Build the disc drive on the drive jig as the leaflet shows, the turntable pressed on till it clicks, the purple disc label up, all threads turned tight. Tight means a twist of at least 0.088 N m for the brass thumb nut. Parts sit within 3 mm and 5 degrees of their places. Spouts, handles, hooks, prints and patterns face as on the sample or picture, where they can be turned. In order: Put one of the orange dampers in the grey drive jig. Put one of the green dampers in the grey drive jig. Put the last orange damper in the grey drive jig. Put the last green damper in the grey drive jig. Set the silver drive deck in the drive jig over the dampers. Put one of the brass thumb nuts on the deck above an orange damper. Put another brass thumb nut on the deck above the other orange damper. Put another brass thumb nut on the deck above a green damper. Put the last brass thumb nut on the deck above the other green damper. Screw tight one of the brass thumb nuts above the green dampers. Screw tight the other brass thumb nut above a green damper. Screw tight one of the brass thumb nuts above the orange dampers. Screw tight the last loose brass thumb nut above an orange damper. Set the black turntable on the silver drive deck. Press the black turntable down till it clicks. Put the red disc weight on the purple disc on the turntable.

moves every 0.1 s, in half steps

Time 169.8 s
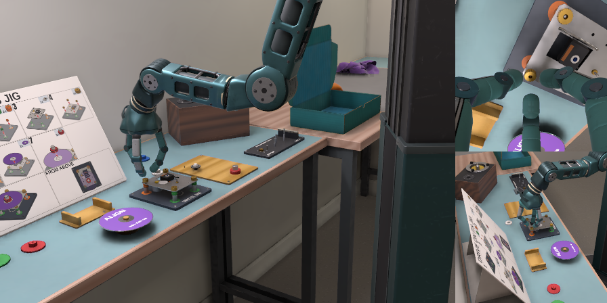C519 R443621565500600500578500437021t500481653i517510653m483510653e516565527

R498514499500490500500
R498520499500490500500
R500522500
R503520499
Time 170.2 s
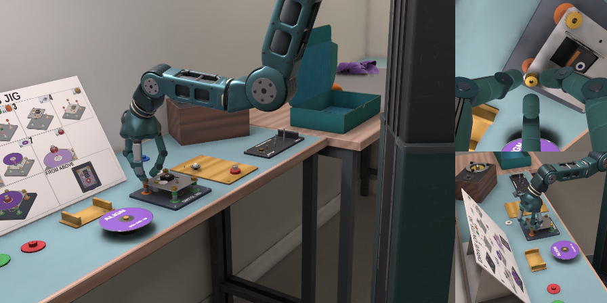C519 R442624565500600500582500442021t500481653i517510653m483510653e517565527

R503512499
hold
hold
hold
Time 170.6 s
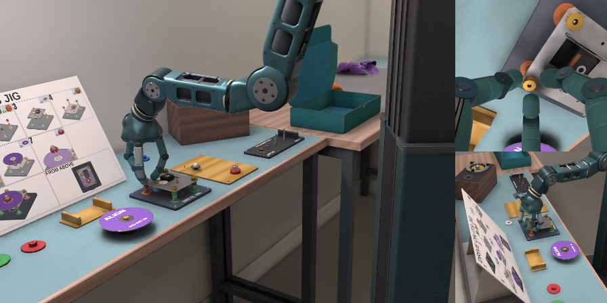C519 R443626564500600500582500442021t500481653i517510653m483510653e517565527

hold
R497498501
hold
hold
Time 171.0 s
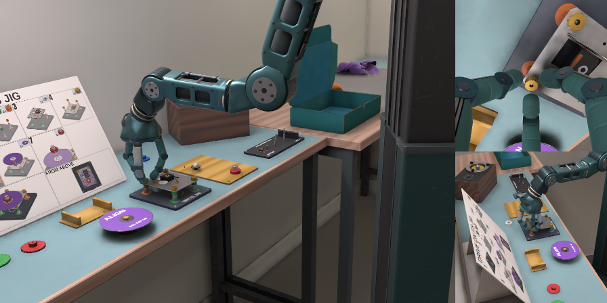C519 R442625565500600500582500442021t500481653i517510653m483510653e517565527

hold
R500502500500502500500t500503500i497499500m503498500
R502502501500506500500t500505500i496497500m505497500
R502502501500516500500t500505500i495497500
R503502499500530500500t500505500i495497500m505497500
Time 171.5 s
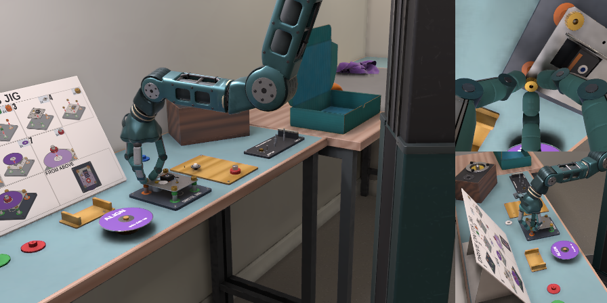C519 R442626565500600500579500438013t500485653i513508653m487508653e517565527

R501500498500560500500t500505500i495497500m501500500
R500500500500588500500t500501499i498499499m503498498
R500502500500608500500t500505497i495497496m507496496
R500502500500616500500t500506496i493496495m509495495
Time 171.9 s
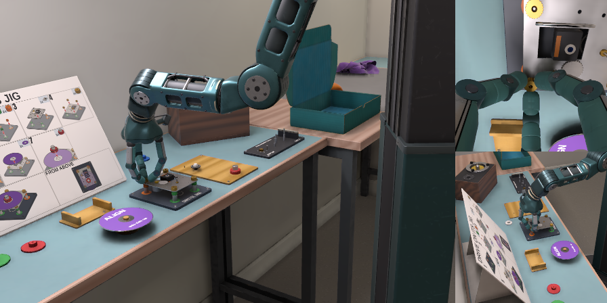C519 R443626565500600500544500410011t500486653i511506653m487507653e511563527

R500500500500618500500
R497500501500618500500i494497497
R497500501499618497500t500505498
R499500502499618497500
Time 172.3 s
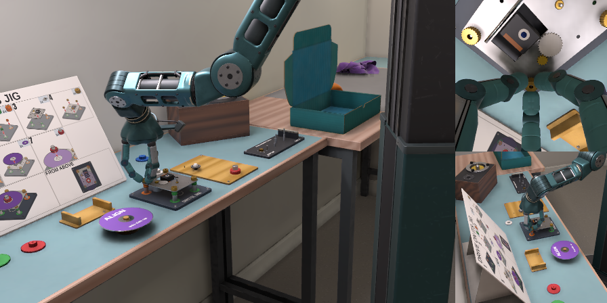C519 R442626564500600500454500411009t500487652i511506652m488507652e497556530

R499500502500618500500
R499500502500618500500
R499500502498618499500
R499500502497618501500
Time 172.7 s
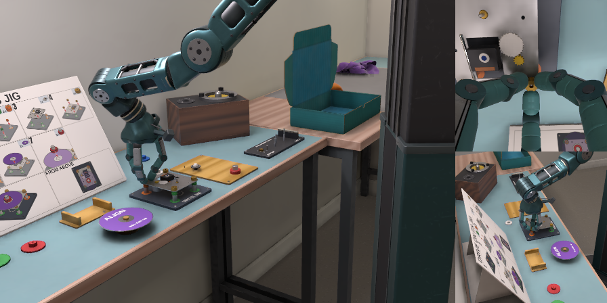C519 R442626564500600501404500473009t500487652i511506652m488507652e483544538

R501500503499618502500
R501500503499618502500
R501500503497620501500m506496497
R501500503497620501500
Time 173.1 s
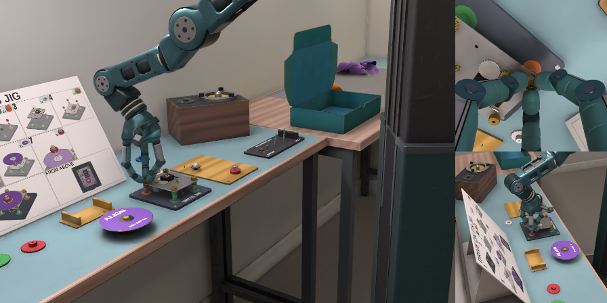C519 R442626564500600501415500553009t500487652i512507652m489506652e479536548

R501500503499618502500
R501502503499618502500
R501502503499620502500
R501500503499620502500
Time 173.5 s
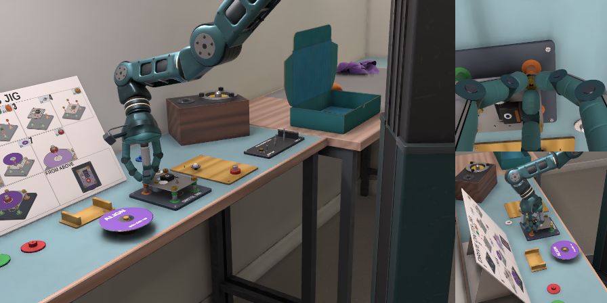C519 R442626565501600501481500598009t500487652i512507652m489506652e491547548

R501500503500620504500
R502502501500620504500
R502500501501620503500
R502500501501620503500i493495496m504497498
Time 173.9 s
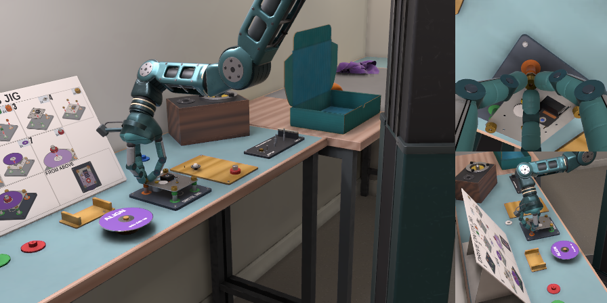C519 R442626565502600500559499581009t500486653i511506652m490506652e505558541

R502502501501620503500
R502502501501620503500i494495497
R502500501501614503500i494495497
R502500501503608503500i495495497
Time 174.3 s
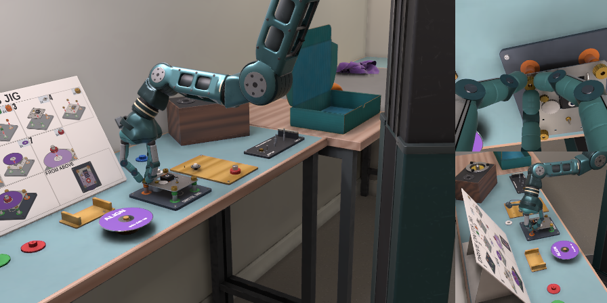C519 R442626565502600499599499512009t500486653i511506652m489506652e515564532

R500500500503584503500i495495497m505497498
R500500500503544503500t500507497i496495497
Ri496495497m505496497
Ri495495497m506496497
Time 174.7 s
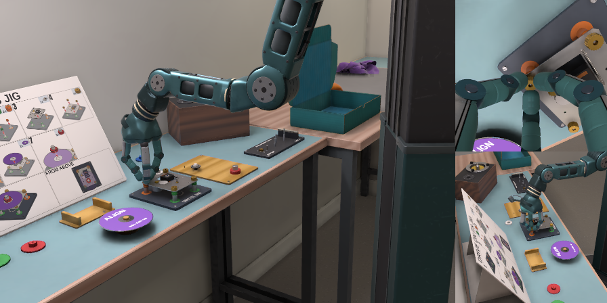C519 R442626565500600500597500474009t500487652i510506652m488507653e518565529

Ri495495497m506496497
Rt500503499i498498499m503498499
R500498500t500499500i499500500m500500501
R500498500500492500500i501500500m499500500
R500496500500478500500t500499500i501501500m499501500
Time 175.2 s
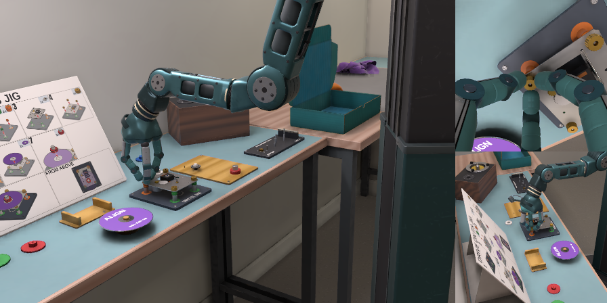C519 R442626564500600500598500478012t500485653i512507653m488507653e518565529

R499496502500450500500t500498499i502501499m498501499
R502498501501416498500t500497499i502501499m497502499
R500500500500394500500t500497500i503502500m496502500
R497498501500386500500
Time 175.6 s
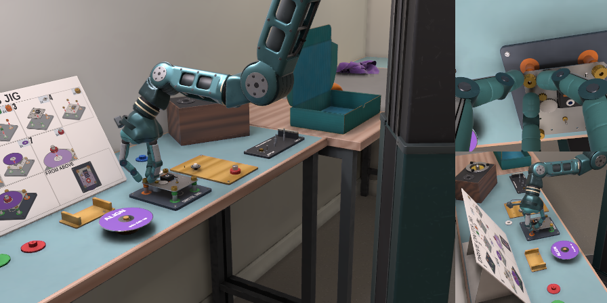C519 R443625564500600500593500536018t500482652i514508652m484509653e515563533

R497498503500384500500i502501500
R498500504500386500500i502501500
R499500502498386499500
R500500500498386499500
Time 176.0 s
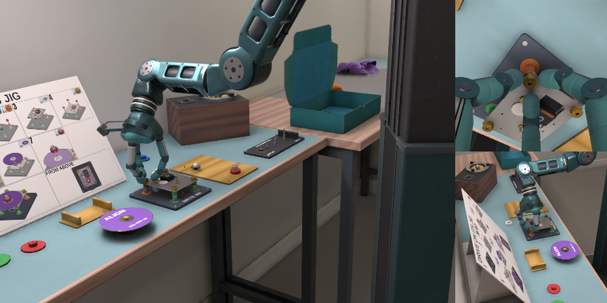C519 R443625565500600501538499592021t500482653i516509652m483510653e504557542

R498498499498384499500
R498498499500386500500
R498498499500386500500
R500500500500386500500
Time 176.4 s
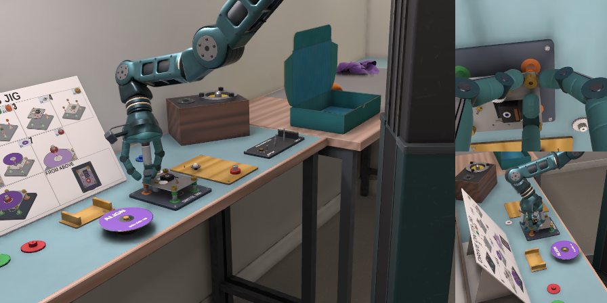C519 R443625565500600500459499591021t500482653i516509652m483510653e490546548

R500498500500384500500
R499500497501386498500
R499500497501386498500
R499498497500386500500
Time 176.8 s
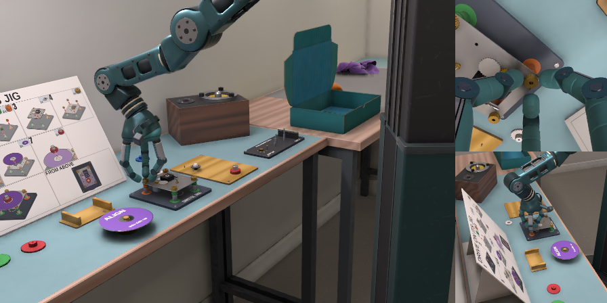C519 R442625565499600500406499534021t500482653i516509652m483510653e479537547

R501500498500384500500
R503500499501384498500
R502500501501386498500
R500500500500386500500
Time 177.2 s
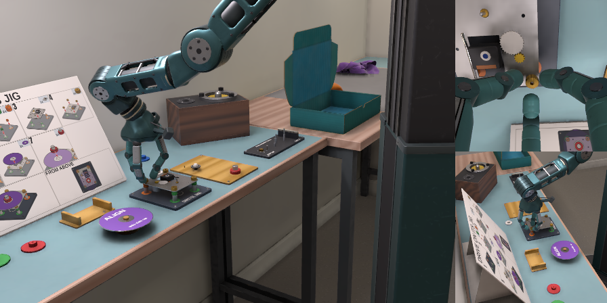C519 R442625565500600499410500456021t500482653i516509652m483510653e485546537

R501500498500386500500
R501500498502384501500
R503500499502386501500
R503500499502386501500
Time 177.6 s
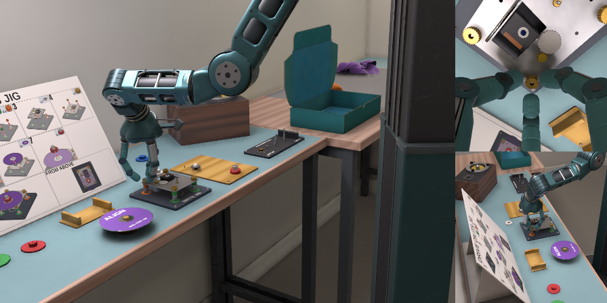C519 R442625565500600500470500404021t500482653i516509652m483510653e498557530

R503500499500386500500
R503502499500386500500
R502502501500386500500
R500500500502388501500
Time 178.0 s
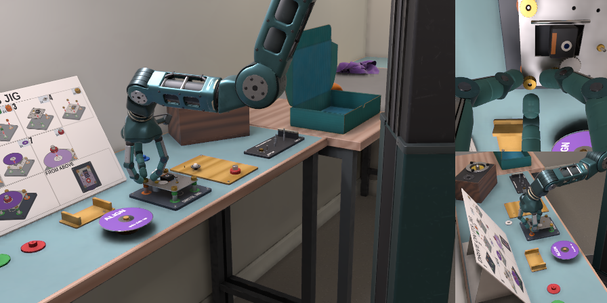C519 R443625564501600499548499413021t500482653i516509652m483510653e511563527

R499500502501402503500
R499502502501430503500
R501504503502458501500
R502504501500480500500
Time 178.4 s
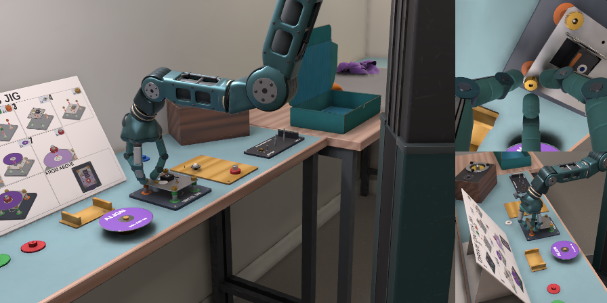C519 R442626565500600501582500442021t500482653i516509652m483510653e517565527

hold
hold
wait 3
R503500499
hold
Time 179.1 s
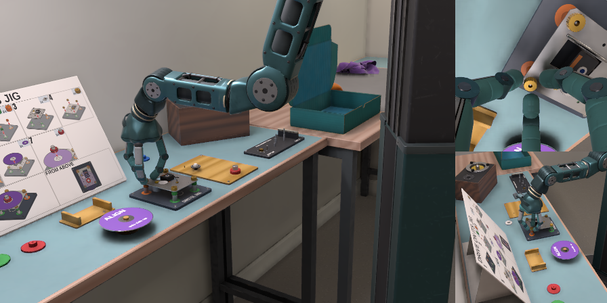C519 R442626565500600500582500443021t500482653i516509652m483510653e517565527

hold
hold
R500502500500504500500t500505500i497498501m505497500
R500502500500508500500
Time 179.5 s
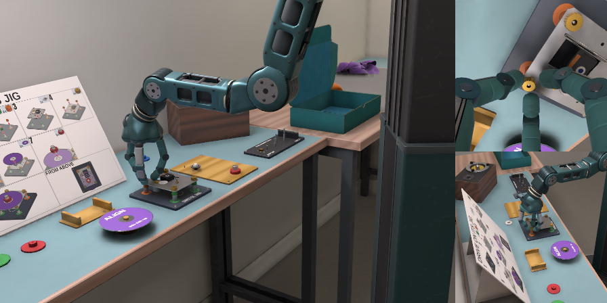C519 R443626565500600500581500441017t500484653i515509653m485508653e518565527

R500502500500518500500t500506500i496498500m506497499
R500500500500530500500t500500499i495497499m506497499
R500502500501560498500i495497499m501499499
R502502501499588497500i495497500
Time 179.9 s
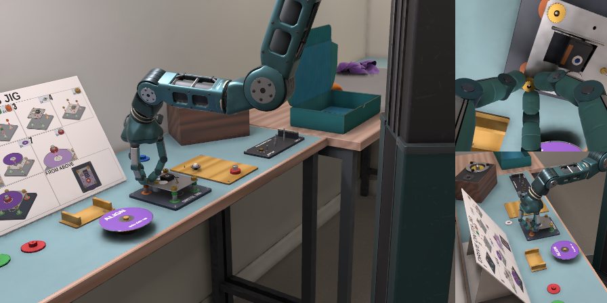C519 R443626564500600500559500420012t500484652i510506652m487507653e516565527

R500500500500608500500i501500500m503498499
R497500501500614500500t500505499i497498498m508495497
R497500501500618500500t500507498i494497496m511494495
R497500501500618500500t500506498
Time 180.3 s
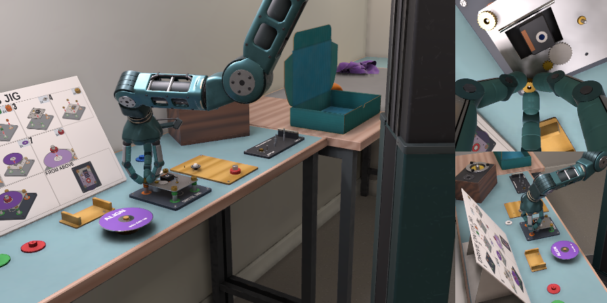C519 R443626564499600499484499401010t500486652i509505652m487507654e505560528

R499500502501618498500
R498500504501618498500t500504498
R500500504500620500500
R500500504498618499500
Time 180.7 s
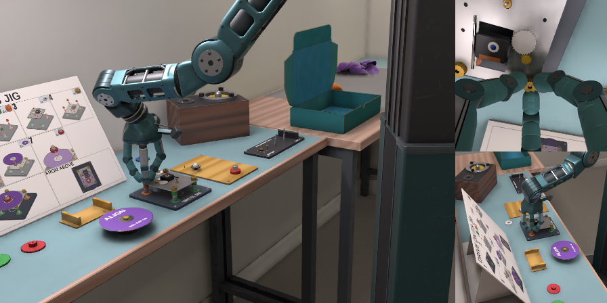C519 R442626564499600501422500437010t500486652i510506652m488507653e490551533

R502500505498618499500
R502500505498620499500
R503500503498620499500
R506500502497618501500
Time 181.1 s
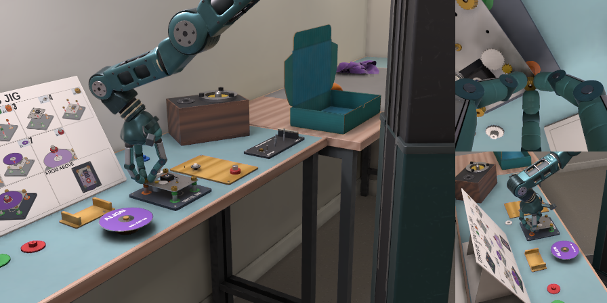C519 R442626564500600501401500514010t500486652i511506652m489507653e478538543

R506500502497620501500i493497497m509496496
R506502502497620501500m508497496
R506502502497620501500m508497496
R504502500499620502500m507498496
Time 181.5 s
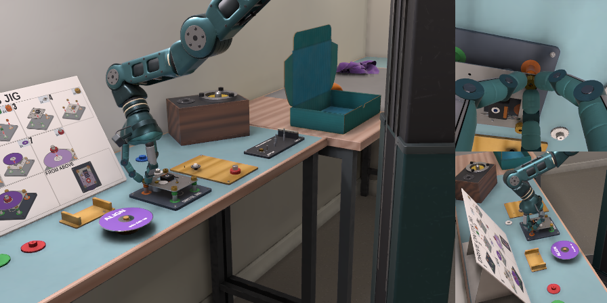C519 R442626565500600501452499588009t500486652i511507653m490506653e484541549

R504502500499620502500m507498497
R504502500499620502500i492496496m507498497
R504502500498620504500m507499497
R503502499498620504500m507499497
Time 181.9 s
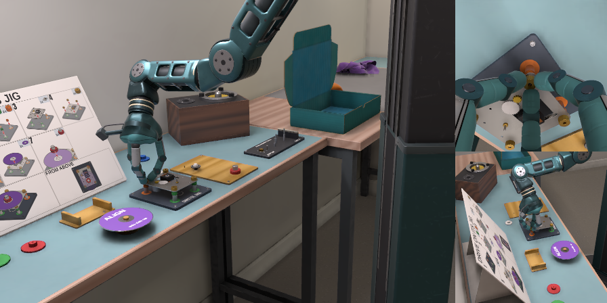C519 R442626565501600501532499595009t500485652i511506653m490506652e499553545

R503500499498620504500m506499498
R503500499499618502500m506499497
R503502499499618502500i492495495m506499497
R503502499501618503500t501506497i492495495m506499497
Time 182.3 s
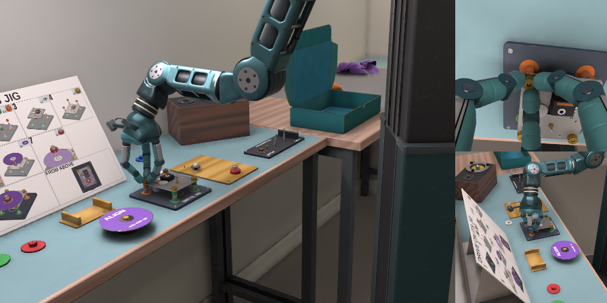C519 R443626565502600500591499541009t500485653i510506652m489506653e511561537

R503500499501616503500i493495496m506499498
R501500498501608503500i494496497m506499498
R498500499501584503500i494495496m506499497
R498500499503544503500i494495496m507499497
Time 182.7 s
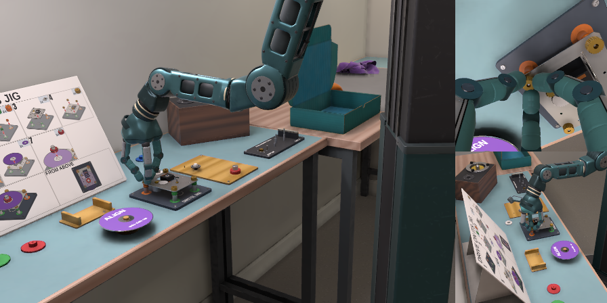C519 R443626565501600499597499476009t500485652i509505651m489507653e517565530

Ri494495496m507499497
Rt500504499i497497498m505499498
Ri497497498m505499498
Ri497497498m505499498
Ri496496498m506499498
Ri496496498m506499498
Ri496496498m506499498
R500502500i496496498m506499498
Rt500504498i496496498m506499498
Ri496496497m506499497
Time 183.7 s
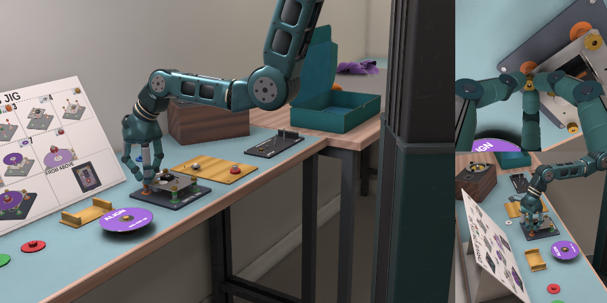C519 R443626565500600500597500474009t500485652i510506652m488507653e518565529

Rt500503498i497497498m505499498
R500500500t500501499i499499499m502500499
R500498500498498499500t500499500i501500500m499500500
R498496499500486500500t500499500i501501500m499501500
R498496499500466500500t500498500i502501500m498501500
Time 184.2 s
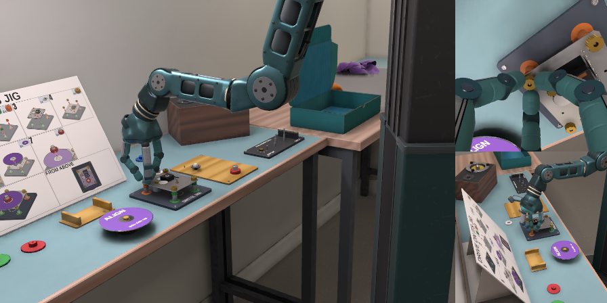C519 R443626564500600500598500481012t500484652i511507652m487507653e518565529

R500496500500432500500t500497500i502501500m498501500
R501498503498404499500t500497500i504502500m496502500
R499500502500388500500t500499500i504502500
R497500501500386500500m498501499
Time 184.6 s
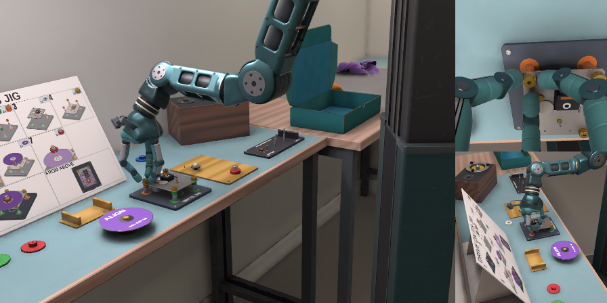C519 R443625564500600500589499546020t500481652i515509652m484509653e514563534

R497500501500384500500
R499498502500384500500
R499498502500386500500
R500500500498386499500
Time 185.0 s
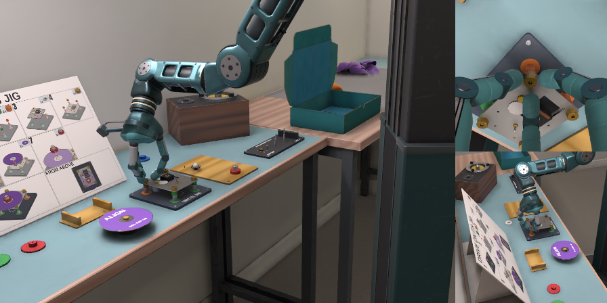C519 R443625565500600501529499596020t500481652i516509652m484509652e503556543

R500500500498384499500
R498500499498384499500
R498498499500386500500
R498498499500386500500
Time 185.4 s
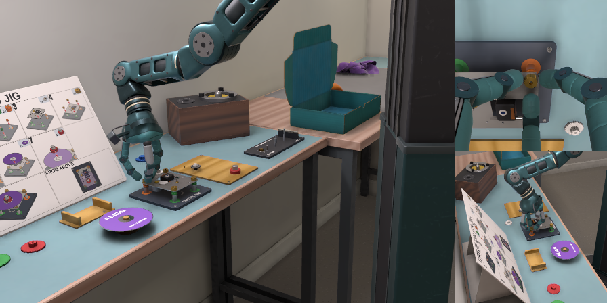C519 R443625565500600500451500587020t500482652i516509652m484509652e488545548

R501500498500386500500
R501498498500384500500
R501500498501384498500
R498500499501386498500
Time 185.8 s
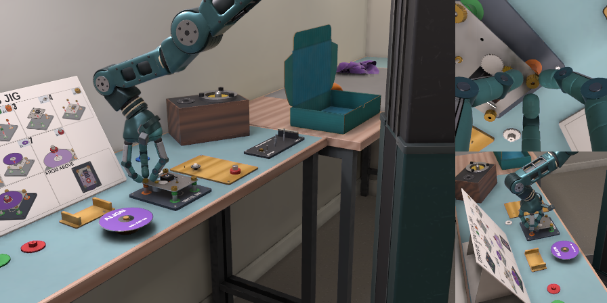C519 R443625565500600500403500524020t500482652i516509652m484509652e480538546

R498500499500386500500
R501500498500384500500
R503500497502384501500
R503500499502386501500
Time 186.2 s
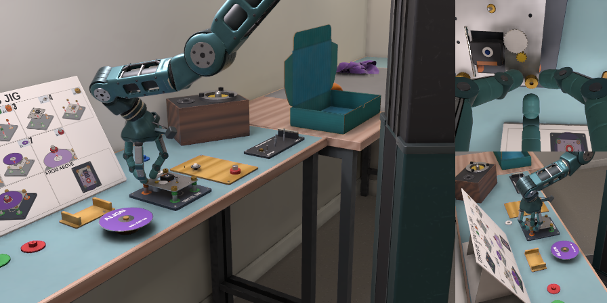C519 R442625565499600500416499446020t500482652i516509652m484509652e486548536

R503500499502386501500
R500500500501386498500
R501502498501386498500
R501500498500386500500
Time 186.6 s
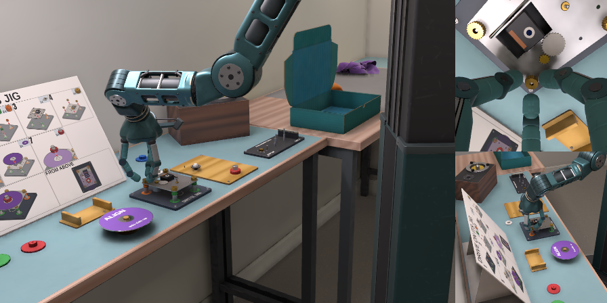C519 R442625565500600499470500404020t500482652i516509652m484509652e499558529

R503500499499386502500
R502500501501386503500
R502502501502386501500
R502500501502392501500
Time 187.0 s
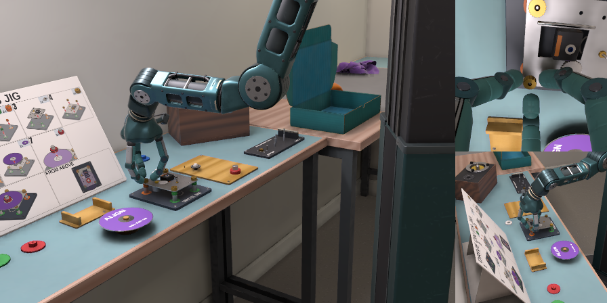C519 R443625564500600500556500417020t500482652i516509652m484509652e513564527

R499502502502414501500
R499504502499442502500
R501504503500472500500
R502502501500490500500
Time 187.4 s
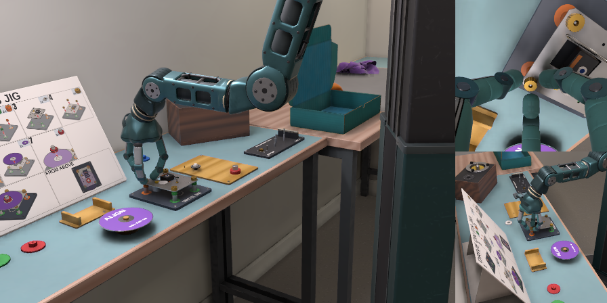C519 R442626565500600500582500442020t500482652i516509652m484509652e517565527

hold
hold
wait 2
R500502500500502500500t500505500i496498500m504498500
R500504500500508500500
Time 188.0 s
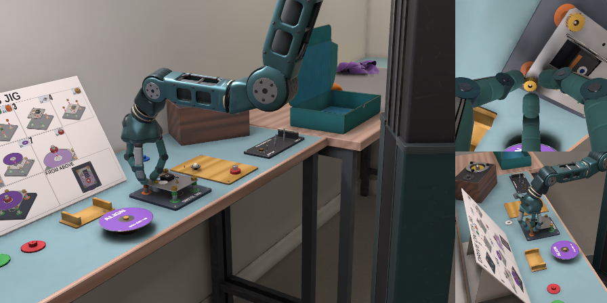C519 R443626565500600500581500442016t500484652i514508652m485509653e517565527

R500502500500518500500t500505500i496498500m504498500
R500500500500530500500i496498500m504497500
R501500498500560500500t500499500i496498500m501500500
R503502499498588499500i498499500
